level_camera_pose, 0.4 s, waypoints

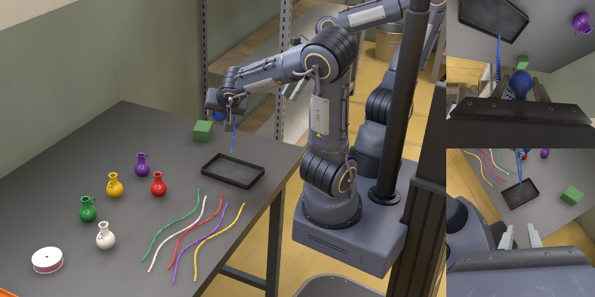R 203 741 1517, -48 82 -32, -55 0 83, 28. L -10 748 1407, -19 73 66, -97 -22 -3, 48. Camera 956, 0 52 85, 100 0 0
R551685629452582468445500583028 L498687602481573566403478497048

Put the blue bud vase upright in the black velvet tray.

R551685629453582467444501583028 L502688602481584551403494475039
